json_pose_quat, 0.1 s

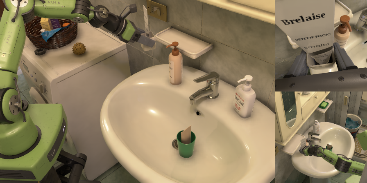R 428 429 1016, 73 30 -62, 38 -92 0, 56. Camera 545 -532 1561, -15 75 -64, 99 11 -10
{"arm": {"position": [0.428, 0.429, 1.016], "rotation": [0.084, -0.882, -0.176, -0.429], "gripper": 0.056}}

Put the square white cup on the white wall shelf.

{"arm": {"position": [0.430, 0.449, 1.027], "rotation": [0.100, -0.874, -0.211, -0.425], "gripper": 0.053}}
